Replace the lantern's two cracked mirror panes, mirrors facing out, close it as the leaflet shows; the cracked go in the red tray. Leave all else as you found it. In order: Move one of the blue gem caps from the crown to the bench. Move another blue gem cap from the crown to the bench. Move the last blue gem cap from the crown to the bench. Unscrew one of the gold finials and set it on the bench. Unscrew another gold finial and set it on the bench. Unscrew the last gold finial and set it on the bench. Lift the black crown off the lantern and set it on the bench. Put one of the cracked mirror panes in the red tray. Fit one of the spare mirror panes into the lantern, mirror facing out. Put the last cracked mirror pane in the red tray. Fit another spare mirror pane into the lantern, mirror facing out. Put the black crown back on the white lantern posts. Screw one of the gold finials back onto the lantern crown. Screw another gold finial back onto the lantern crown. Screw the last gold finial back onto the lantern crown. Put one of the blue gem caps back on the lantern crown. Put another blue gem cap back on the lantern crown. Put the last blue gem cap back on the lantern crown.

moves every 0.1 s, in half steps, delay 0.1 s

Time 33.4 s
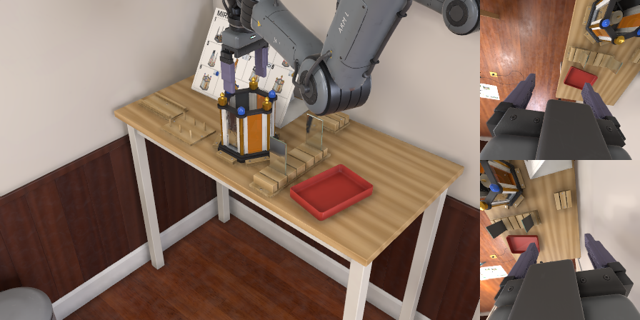C536 R574649600500600500571500571094e619602522 L498643524500600500571500571094e533600441

hold
B500501503
B501503512
B503507524
B503511536
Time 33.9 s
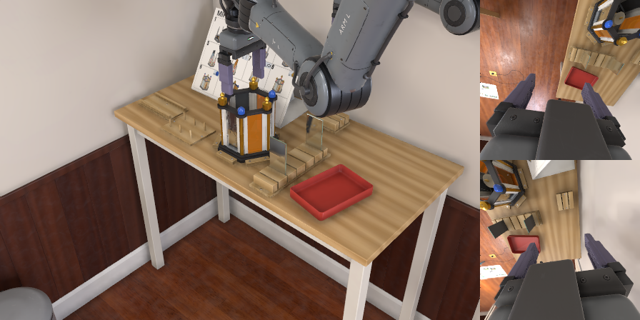C536 R569649599500600500569500572094e618602522 L496643521500600500569500572094e533600440

B502514546
B501516556
B501518563
B503520569
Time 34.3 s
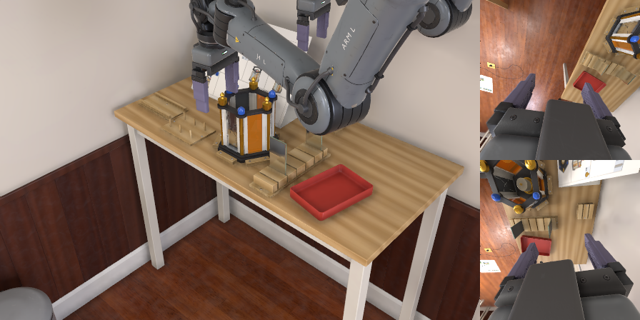C536 R541649589500600500557500582094e602602521 L481643500500600500557500582094e530600427

B505522573
B506522575
B506522575
B506521573
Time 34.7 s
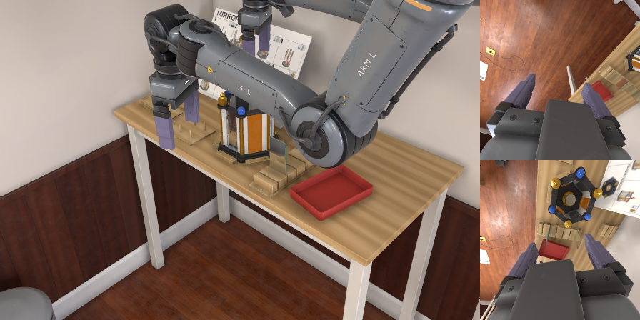C536 R502649567500600500537500593094e578602514 L463642467500600500537500593094e528600407

B506520570
B506518565
B505516557
B504514548
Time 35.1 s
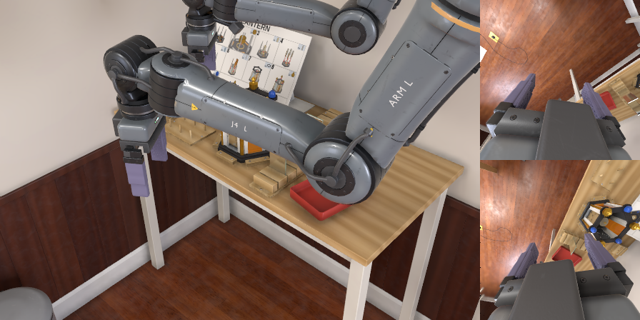C536 R471649540500600500517500599094e556602504 L454642434500600500517500599094e530600388

B504511538
B503508528
B501504516
hold
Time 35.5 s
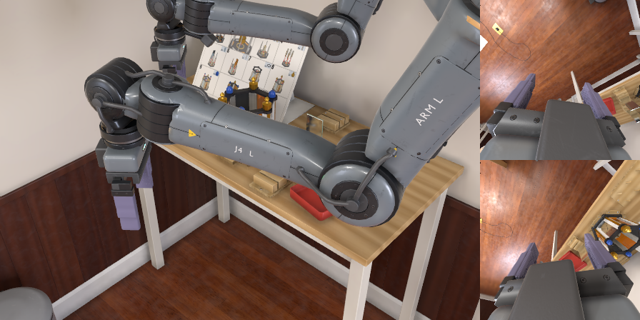C536 R458649523500600500507500600094e544602495 L452642416500600500506500600094e533600378

hold
hold
hold
hold
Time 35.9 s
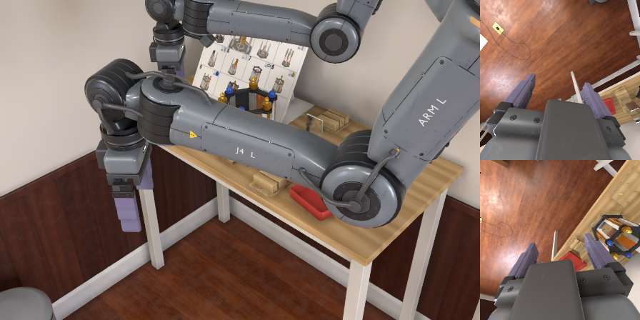C536 R458649523500600500506500600094e544602495 L452643416500600500506500600094e533600377

hold
R500502500 L500502500
R500512500e500512500 L500512500e500512500
R500526500e500528500 L500526500e500528500
R500538500e500540500 L502540501e500540500
R500548500e500542500 L500548500e500542500
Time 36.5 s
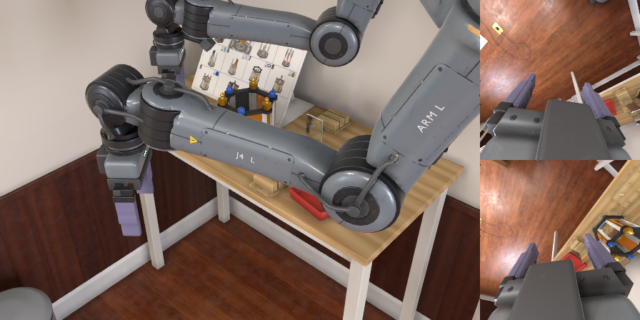C536 R458652523500600500506500600094e544605495 L452646416500600500506500600094e533603377

R500552500e502542501 L500550500e502542501
R500548500e502542501 L500548500e502542501
R500540500e500542500 L500542500e500542500
R500540500e500542500 L500540500e500542500
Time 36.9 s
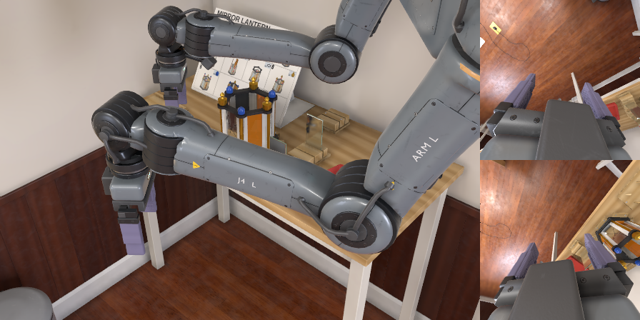C536 R458663523500600500506500600094e544614495 L452657416500600500506500600094e533612377

R500542500e500542500 L500540500e500542500
R500542500e500542500 L500542500e500542500
R500540500e500542500 L500540500e500542500
R500534500e500540500 L500536500e500540500
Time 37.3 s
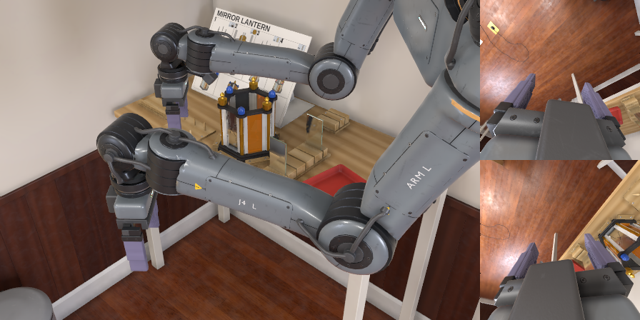C536 R458672523500600500506500600094e544624495 L452666416500600500506500600094e533622377

R500526500e498538499 L500526500e498538499
hold
hold
L498500499
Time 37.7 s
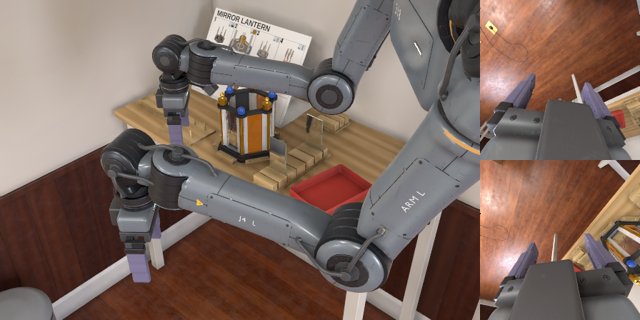C536 R458678523500600500506500600094e544631495 L452671416500600500506500600094e533629377

hold
hold
R509494512503498503460
R520488528506494506460
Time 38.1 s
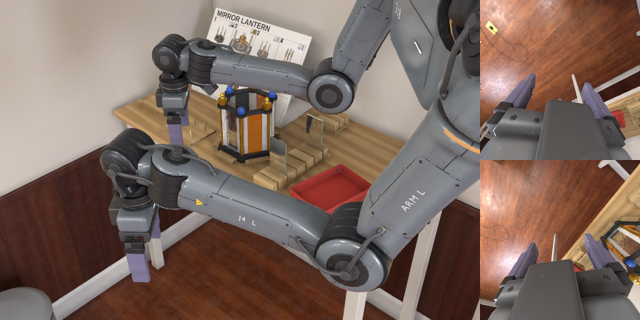C536 R458677523500600500506500600094e544631495 L452671416500600500506500600094e533629377

R537492551509492512460
R548500568511492517500
R554504575513492517460
R555504577513490517460
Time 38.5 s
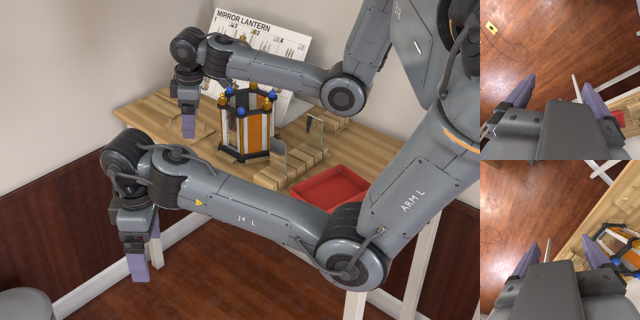C536 R465676533491599506501494600077e553633495 L452671416500600500506500600094e533629377

R557504578509490512471
R560504575503490503500
R561504573496490492500
R561504573492490482500
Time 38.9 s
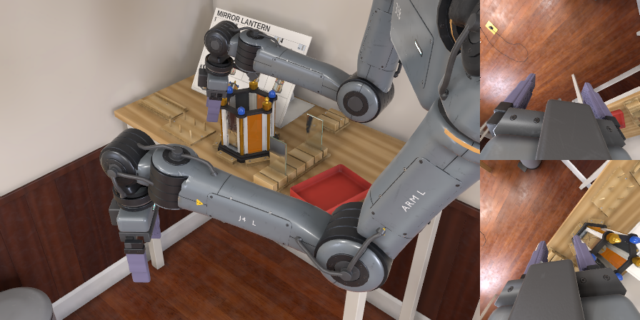C536 R478677550482598511494488599046e560635491 L452671416500600500506500600094e533629377

R562504571488490479500
R561504567490492480500
R548510549493494485500
R531514532495494490500
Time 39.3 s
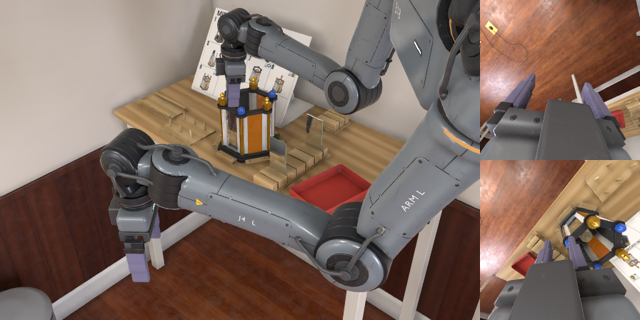C536 R491678566495600502486497599034e554633498 L452671416500600500506500600094e533629377

R514510516
L500500500
hold
hold
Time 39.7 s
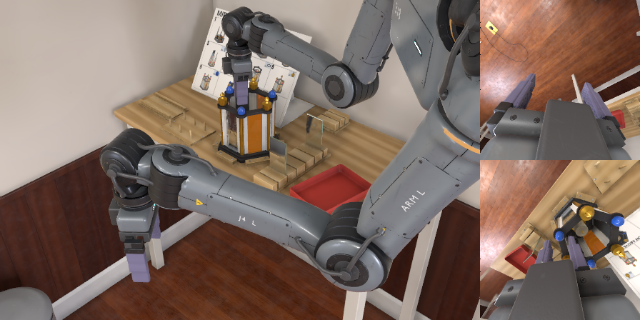C536 R495680570500600500483500599034e554632502 L452671416500600500506500600094e533629377

R500520500
R500538500
R501546498
R500540500500500500500
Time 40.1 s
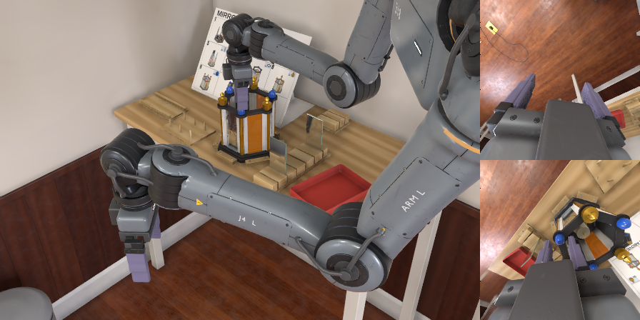C536 R496685570500600500483500599034e555632502 L452671416500600500506500600094e533629377

R500524500
R500508500
hold
R500500500500500500466
hold
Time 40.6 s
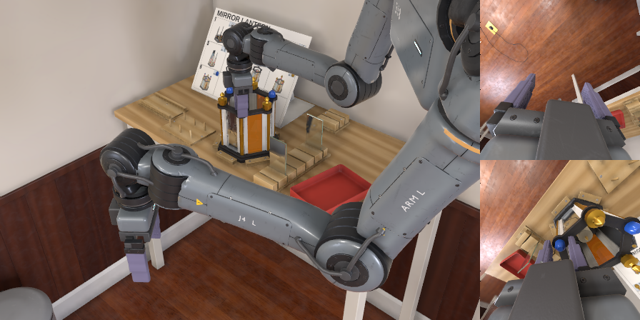C536 R496690570500600500483500599034e556632503 L452671416500600500506500600094e533629377

hold
hold
hold
hold
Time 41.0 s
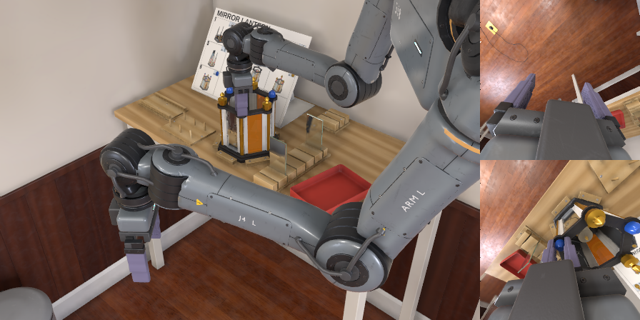C536 R496690570500600500483500599019e556632503 L452671416500600500506500600094e533629377

R500496500
R500474500
R500450500
R500462500
hold
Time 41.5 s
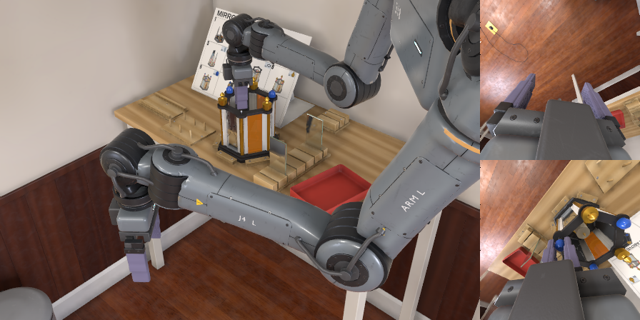C536 R496683570499600500483500599019e555633502 L452671416500600500506500600094e533629377

hold
hold
R502476501500506500500
R509452503500512500500
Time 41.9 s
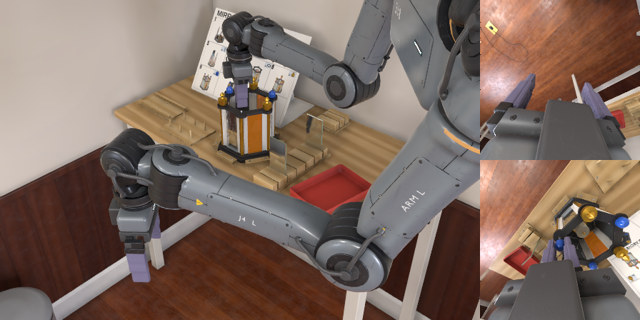C536 R496682570500600500484500599019e555632502 L452671416500600500506500600094e533629377

R532444512505522504500
R560450517512532509500
R582484521517530512500
R590518526521526514500
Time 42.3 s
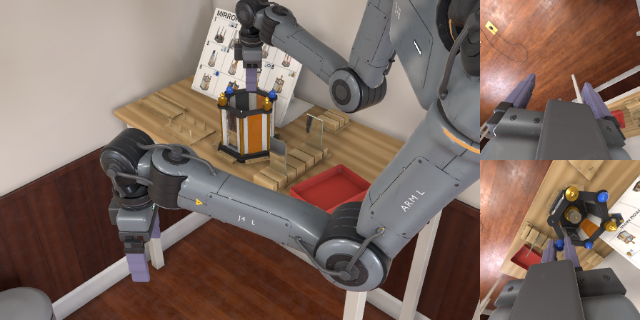C536 R505671573495600507503493600019e557634498 L452671416500600500506500600094e533629377

R594536528521524512500
R594542528517524511500
R595544526507522505500
R596542522495522496500
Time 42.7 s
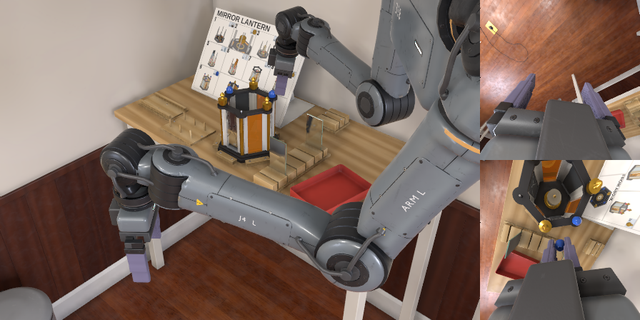C536 R526679579489597521522482596019e569636487 L452671416500600500506500600094e533629377

R597542520489522494500
R597542520488522493500
R595542519487522495500
R595542519487522495500
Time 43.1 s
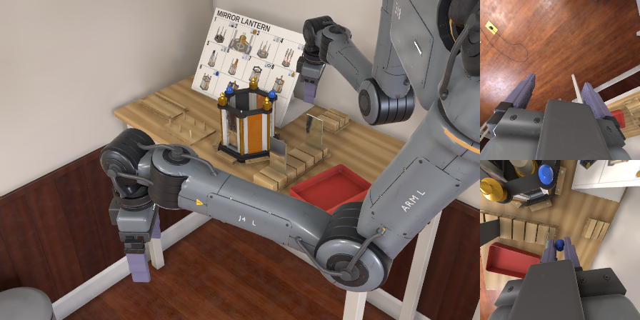C536 R547689584496599514537488592019e570636487 L452671416500600500506500600094e533629377

R591548518486522497500
R588556517486524497500
R577568515488526498500
R566578511490526498500
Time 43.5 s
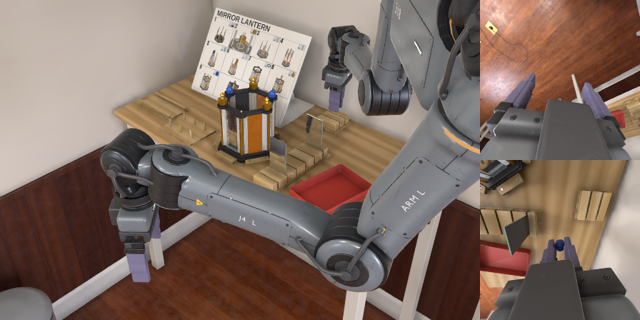C536 R567701588499600504553497585019e571635495 L452671416500600500506500600094e533629377

R548588509494524498500
R531592507499524497500
R518578502501520498500
R508558501502514501500
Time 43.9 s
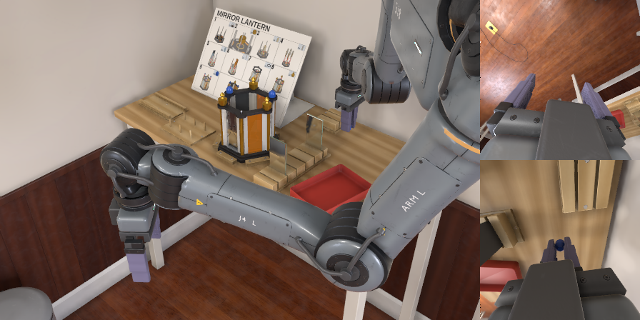C536 R577720589500600499568500573019e574634504 L452671416500600500506500600094e533629377

R502530501
R500508500
hold
hold
R500508500
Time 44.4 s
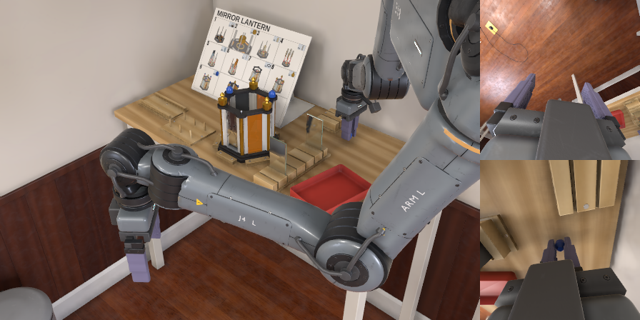C536 R577726590500600500571500570019e574633507 L452671416500600500506500600094e533629377

R498516499
R500518500
R499516502500500500515
hold
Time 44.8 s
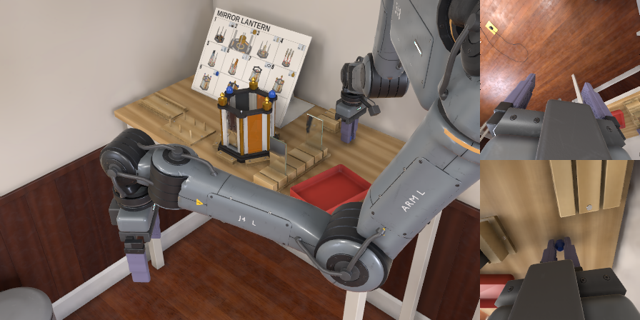C536 R577728589500600500571500570019e574632509 L452671416500600500506500600094e533629377

R500502500
hold
hold
hold
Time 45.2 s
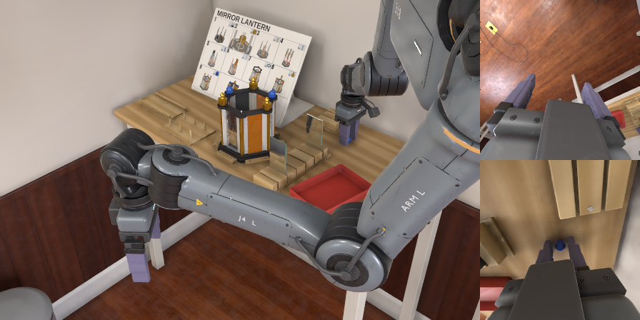C536 R577730590500600500571500570034e574632510 L452671416500600500506500600094e533629377

R500496500
R500478500
R498454499
R494428500
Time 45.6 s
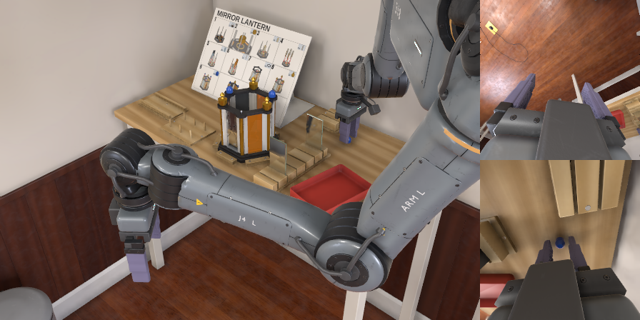C536 R577726590500600500571500570034e574632509 L452671416500600500506500600094e533629377

R489408502
R480402503
R468404506
R453410506502500501500
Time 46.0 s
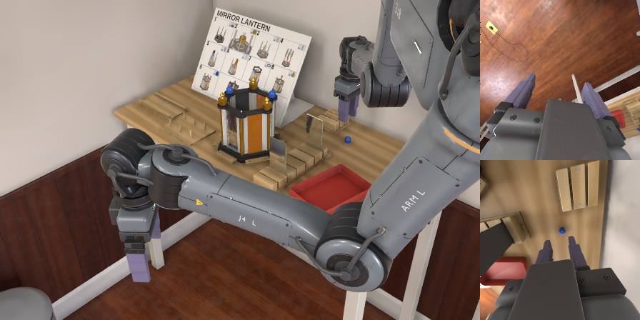C536 R574706590500600500571500570034e573634501 L452671416500600500506500600094e533629377

R437416509506500502500
R423428513509500505500
R414440516511500506500
R405454517512500507500
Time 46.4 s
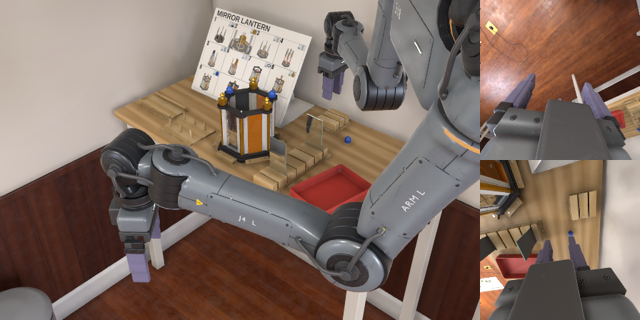C536 R560689592498600506571497570034e569635499 L452671416500600500506500600094e533629377

R400466517514500507500
R398474517512500507500
R398480517512500507500
R396484518512500507500
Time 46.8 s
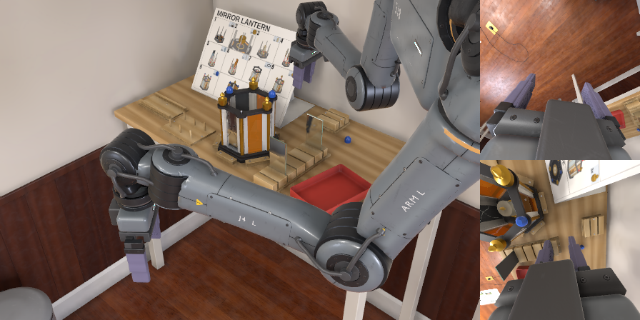C536 R538681596493599516571494570034e565634500 L452671416500600500506500600094e533629377

R397484516511500506500
R399484515501500503500
R400486513492500497500
R398486512486500493500
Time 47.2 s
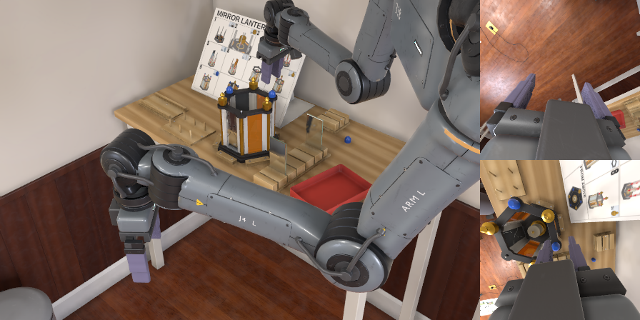C536 R515678599491598519572493569034e561633506 L452671416500600500506500600094e533629377

R399488508480500491500
R404496508476500491500
R413508507477500492500
R443526505487498495500
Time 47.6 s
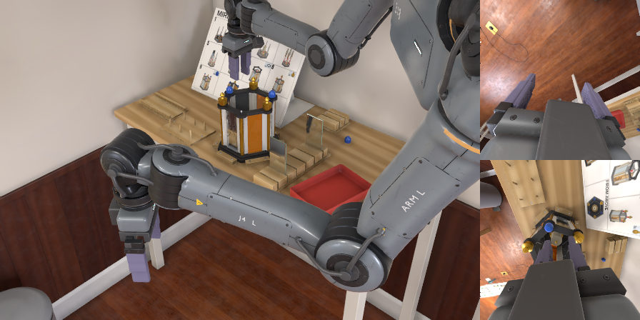C536 R493677601498600504571499570034e547624522 L452671416500600500506500600094e533629377

R476540502
R495532496498500499500
hold
R497498501502500501500
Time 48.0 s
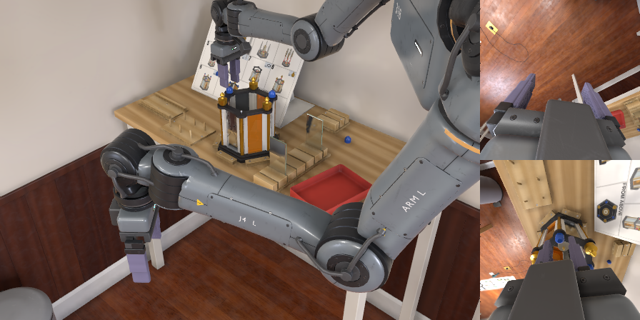C536 R487683601501600499571500570034e539617528 L452671416500600500506500600094e533629377

hold
R503504499
R500514500
R499524502
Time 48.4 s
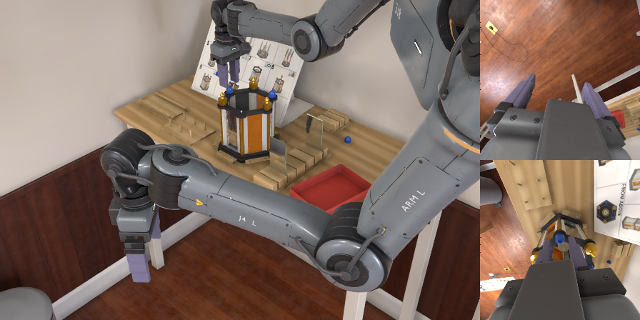C536 R487683601500600500571500570034e539617528 L452671416500600500506500600094e533629377

R500530500
R500528500
R500518500
hold
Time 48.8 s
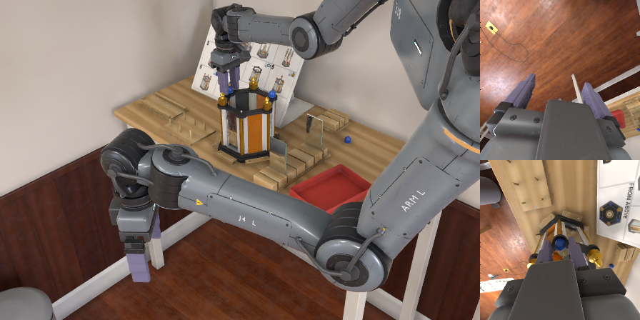C536 R487689601500600500571500570034e538616529 L452671416500600500506500600094e533629377

hold
R500500500500500500466
hold
hold
hold
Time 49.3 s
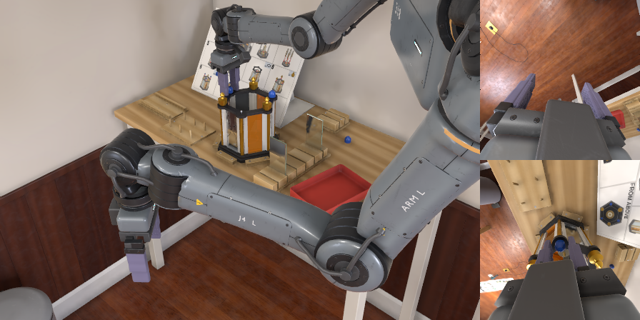C536 R487690602500600500571500570025e538616529 L452671416500600500506500600094e533629377

hold
hold
R500494500
R500472500
R500450500
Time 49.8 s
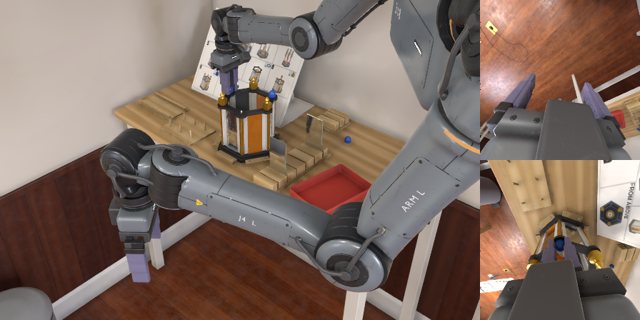C536 R487689601500600500571500570019e538616529 L452671416500600500506500600094e533629377

R501464498
R501490498
R500500500
hold
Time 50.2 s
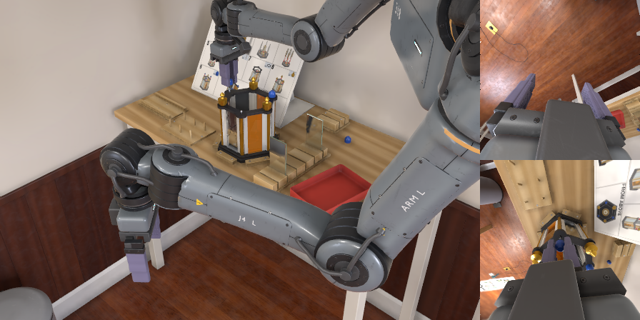C536 R487683601500600500571500570019e539617528 L452671416500600500506500600094e533629377

hold
hold
R507478498
R517460495502500501500
R546468491511500506500
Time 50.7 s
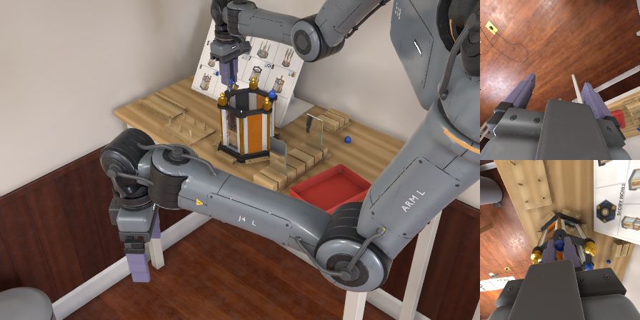C536 R488681601500600500571500570019e540618528 L452671416500600500506500600094e533629377

R576488483519500511500
R595506477523500513500
R599514478522500510500
R599518478515500505500
